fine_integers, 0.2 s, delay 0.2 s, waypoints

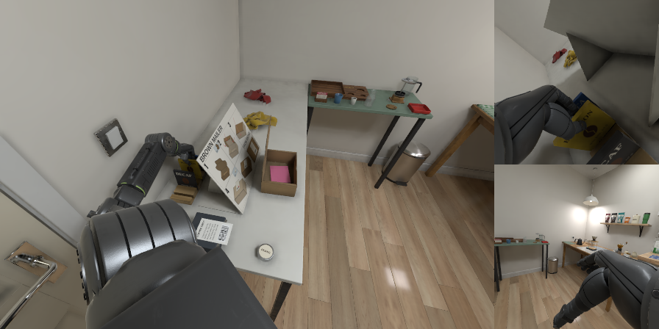R 416 -326 265, 42 55 -72, 91 -24 34, 81, tips 13 -10 103, 18 89 104, 3 90 105, -11 90 102, -24 88 86. L 299 712 122, 4 3 -100, -85 -52 -5, 3, tips 13 -31 104, 16 -47 105, 2 -45 105, -10 -43 102, -23 -42 92. Base. Head 52 43. Camera 102 67 695, 45 58 -68, 79 -61 0
41630,-32571,26506,-20917,-18314,-10971,8060,1254,-1047,10325,1772,8913,10422,336,8972,10524,-1050,9006,10213,-2359,8796,8568,29943,71193,12242,-26975,15196,-389,280,1323,-3052,10396,1621,-4704,10481,186,-4479,10543,-1048,-4288,10219,-2280,-4226,9180,0,0,0,9087,7494

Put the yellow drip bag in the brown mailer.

41702,-32694,26438,-20910,-18303,-10980,8060,1252,-1034,10330,1776,8898,10428,330,8961,10529,-1056,8989,10218,-2363,8785,8576,30117,69789,24242,-24374,13749,-1996,0,1427,-5757,9112,1613,-3181,9806,368,-3494,10057,-962,-3698,9974,-2267,-4203,9173,14,-1,0,9074,7493
